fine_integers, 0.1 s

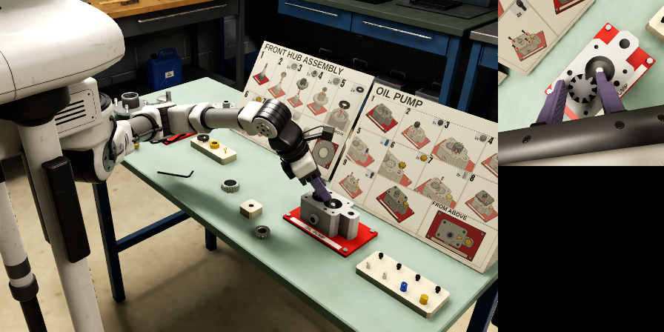R 677 -253 91, 43 -36 -83, -64 -77 0, 41. Base. Camera -131 -783 717, 62 59 -51, 69 -72 1
67744,-25314,9139,26577,-9678,8095,4093,0,0,0

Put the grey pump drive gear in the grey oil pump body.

67747,-25318,8781,26567,-9682,8075,80,-4,27,-1
